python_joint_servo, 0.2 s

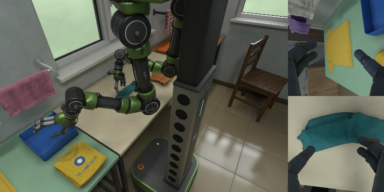R joints -22 0 106 40 -100 104, 410 -12 249, 0 -1 -100, 31 -95 1, 81, tips 0 -49 146, 12 48 147, -12 48 147. L joints 58 -15 134 10 -96 2, 334 561 387, 57 69 -44, -14 -45 -88, 70, tips 0 44 146, 12 -44 147, -12 -43 147. Torso joints 658. Base. Camera -326 715 979, 46 -64 -62, -82 -57 -3
right.servo_j([-0.386, 0.005, 1.855, 0.704, -1.750, 1.813])
right.gripper.move(0.081)
right.move_thumb(0.000, -0.049, 0.146)
right.move_index(0.012, 0.048, 0.147)
right.move_middle(-0.012, 0.048, 0.147)
left.servo_j([1.018, -0.266, 2.346, 0.173, -1.672, 0.027])
left.gripper.move(0.070)
left.move_thumb(0.000, 0.044, 0.146)
left.move_index(0.012, -0.044, 0.147)
left.move_middle(-0.012, -0.043, 0.147)
torso.move(0.658)
base.move(0.000, 0.000, 0.000)

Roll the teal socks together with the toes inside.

right.servo_j([-0.491, 0.021, 1.814, 0.702, -1.709, 1.814])
right.gripper.move(0.082)
right.move_thumb(0.000, -0.050, 0.146)
right.move_index(0.012, 0.049, 0.147)
right.move_middle(-0.012, 0.049, 0.147)
left.move_thumb(0.000, 0.044, 0.145)
left.move_middle(-0.012, -0.044, 0.147)
